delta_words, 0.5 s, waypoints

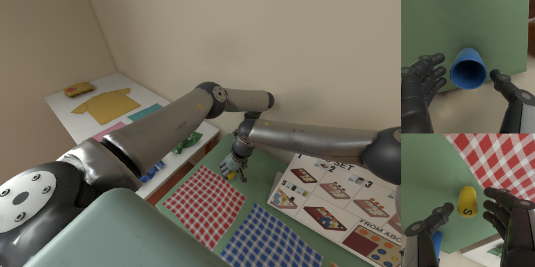R 149 624 347, -2 100 9, -98 0 -22, 48, tips 0 -33 145, 23 34 147, 0 33 147, -23 33 147. L 235 613 521, -1 100 -1, -45 0 89, 73, tips 0 46 145, 23 -45 147, 0 -44 147, -23 -45 147. Base. Head 32 46. Camera 680, 0 72 69, 100 0 0

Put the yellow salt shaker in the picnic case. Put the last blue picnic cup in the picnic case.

R down 4 tipaway 0 close 8t500504500i500495500m500495500r500495500 L down 4 tipaway 0 close 8t500496500i500505500m500505500r500505500 B500500500 E499500
